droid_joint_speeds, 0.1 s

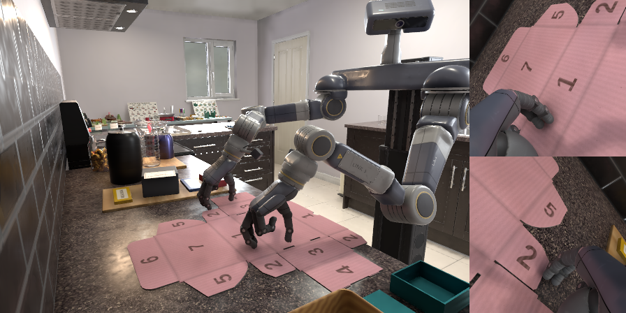R joints 24 83 -89 74 54 -77 51, 609 -132 21, -13 -17 -98, 99 -2 -13, 62, tips 15 8 124, 22 85 125, 6 86 125, -10 40 66, -22 39 60. L joints 10 50 -22 73 23 -89 -14, 615 143 22, -6 11 -99, -87 47 11, 62, tips 15 -8 124, 23 -84 126, 6 -86 125, -10 -40 66, -21 -39 60. Torso joints 572. Base. Camera 974 643 350, -47 -86 -22, -88 48 -2

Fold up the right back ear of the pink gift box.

[0.27, -0.01, 0.16, 0.11, 0.29, 0.23, 0.00, 0.34, 0.000, 0.000, 0.000, 0.000, 0.000, 0.000, 0.000, 0.000, 0.000, 0.000, 0.000, 0.000, 0.000, 0.000, 0.000, 0.01, -0.01, 0.00, 0.02, 0.00, -0.01, 0.00, 0.34, 0.000, 0.000, 0.000, 0.000, 0.000, 0.000, 0.000, 0.000, 0.000, 0.000, 0.000, 0.000, 0.000, 0.000, 0.000, 0.001, 0.000, -0.001, -0.01]
